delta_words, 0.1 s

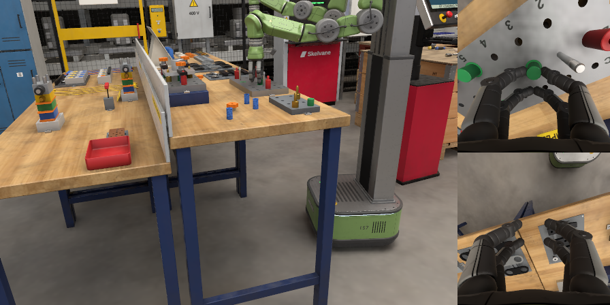R 147 155 2204, 0 100 0, 0 0 -100, 36, tips 18 -26 146, 18 26 147, -18 26 147, -18 -26 147. L 115 297 1652, 0 100 0, -25 0 -97, 19, tips 18 17 147, 18 -18 147, -18 -6 143, -18 6 143. Base. Camera 1225, -1 37 93, 100 4 0

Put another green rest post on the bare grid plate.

R right 0 tipaway 0 close 1t500500501i500500500m500500500r500500500 L down 2 open 2t500500500i500500500m500499500r500502500 B500500500
